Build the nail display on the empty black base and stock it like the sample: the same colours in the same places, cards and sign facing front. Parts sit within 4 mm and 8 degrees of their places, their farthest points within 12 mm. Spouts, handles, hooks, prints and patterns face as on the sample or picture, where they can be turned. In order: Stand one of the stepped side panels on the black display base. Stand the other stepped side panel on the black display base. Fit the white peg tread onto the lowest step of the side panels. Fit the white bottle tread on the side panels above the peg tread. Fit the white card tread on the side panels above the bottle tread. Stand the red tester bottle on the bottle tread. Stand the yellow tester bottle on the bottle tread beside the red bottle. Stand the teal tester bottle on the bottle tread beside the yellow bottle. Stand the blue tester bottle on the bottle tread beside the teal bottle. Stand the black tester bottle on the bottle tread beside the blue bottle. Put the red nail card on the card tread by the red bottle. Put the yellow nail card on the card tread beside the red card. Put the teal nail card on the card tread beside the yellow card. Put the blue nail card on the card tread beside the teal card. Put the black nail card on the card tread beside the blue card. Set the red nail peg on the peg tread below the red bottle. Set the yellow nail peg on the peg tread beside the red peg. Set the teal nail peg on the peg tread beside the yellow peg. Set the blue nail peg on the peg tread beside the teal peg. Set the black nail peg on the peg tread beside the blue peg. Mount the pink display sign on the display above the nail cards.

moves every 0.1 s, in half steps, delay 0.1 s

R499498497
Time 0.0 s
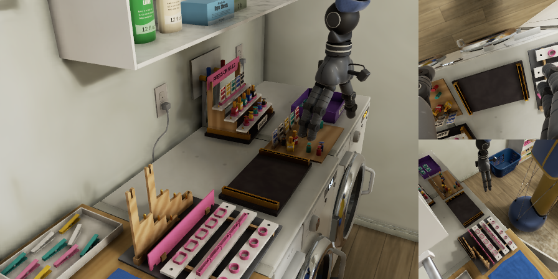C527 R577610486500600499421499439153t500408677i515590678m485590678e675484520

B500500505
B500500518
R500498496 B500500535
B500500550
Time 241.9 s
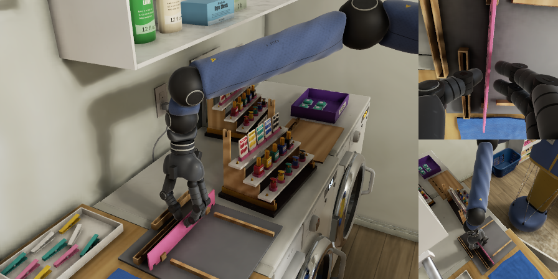C527 R480661458497599484586495449017t500480676i515519678m485519678e589546483

R501510498t500504500i500494499m500496500
Rt500504500
R501500496t500504500i500495500m500496500
Rt500504500i500496500m500496500
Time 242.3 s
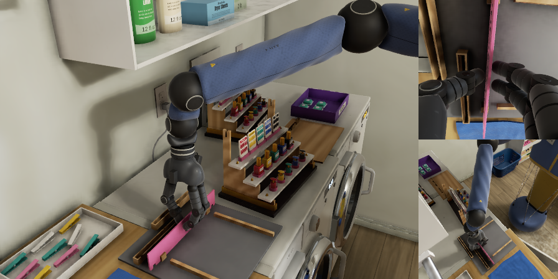C527 R479664458497599484586495449008t500484676i515513678m485515678e589548483

R503500497t500504500i500496500m500496500
R503500499t500504500i500495500m500496500
Rt500499500i500501500m500496500
Rt500499500i500501500m500496500
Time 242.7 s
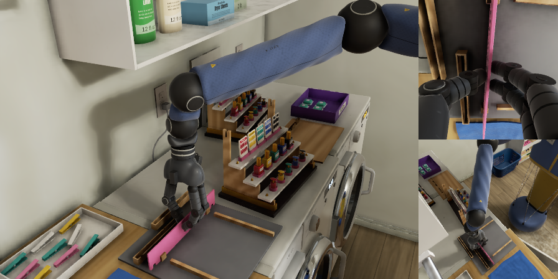C527 R480664458497599484586495449002t500487677i515511678m485511678e589548483

R501500496t500502499i500498499m500500499
Rt500508497i500493498m500497498
R501498496t500513495i500490496m500494497
R501492496t500514494i500489495m500491496
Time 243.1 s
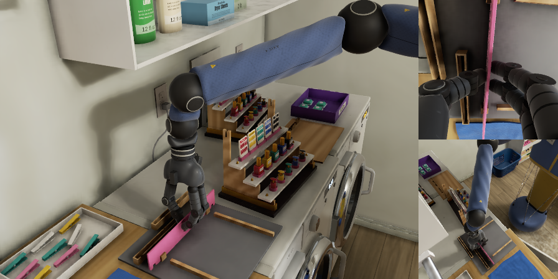C527 R480664457497599484586495449000t500488676i515510678m485511677e589549483

R501484498i500489496
R503470499
R503458499t500512495
R504458500500504500500
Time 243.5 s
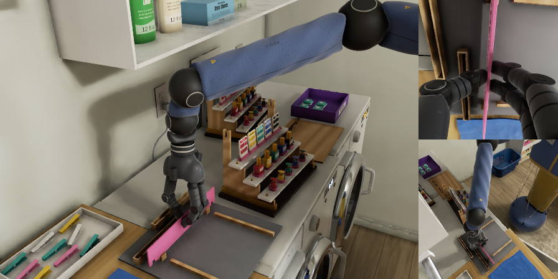C527 R479659458496599484586495449000t500489676i515510678m485510677e590545484

R506466502501512498500
R511464510501524498500
R515454516500538500500
R521440525502552501500
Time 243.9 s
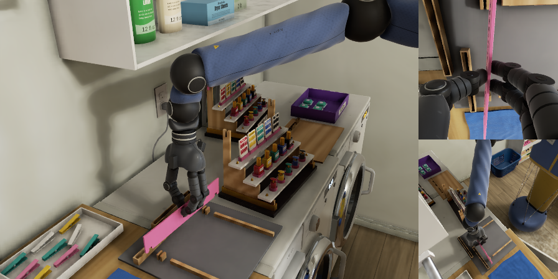C527 R481651460494599485576495435000t500489676i515510678m485510677e593541490

R525432531502562501500e532476552
R527426531500564500500e533466548
R527428531500566500500e532456540
R527428531500566500500e529448530
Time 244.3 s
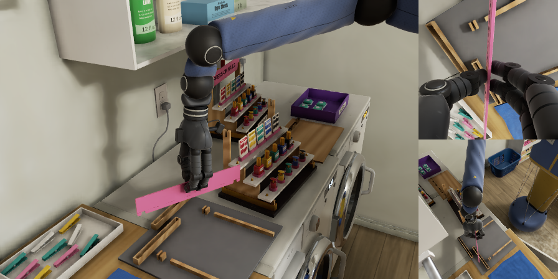C527 R486637467488599490538495408000t500489676i515510678m485510677e601533502

R528430534500566500500e529446526
R529428538498566499500e527446520
R529430538498566499500e525444513
R530434539501566498500e527440508
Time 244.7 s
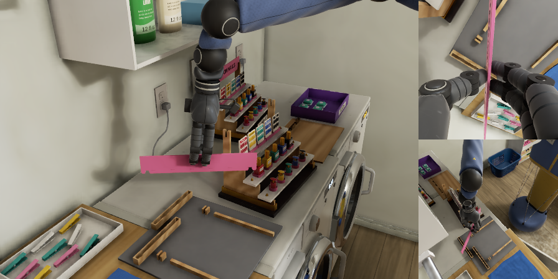C527 R491624474485599495497495400000t500489676i515510678m485510677e607523507

R532436540501566498500e525436501
R533436544501566498500e526436499
R535438545500566500500e523448502
R536442547500566500500i500489495m500492497e525452503
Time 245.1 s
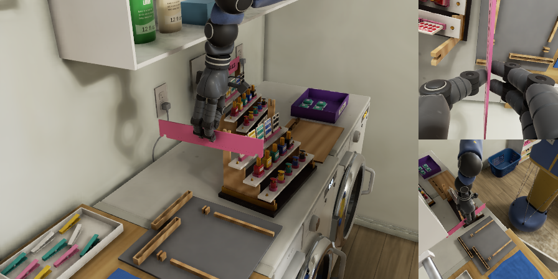C527 R498611484486599503451495413000t500489676i515510678m485510677e615509509

R537448550501566498500e524448494
R538452552501566498500e521456495
R539456555500566500500e521456495
R543466558500566500500e521468501
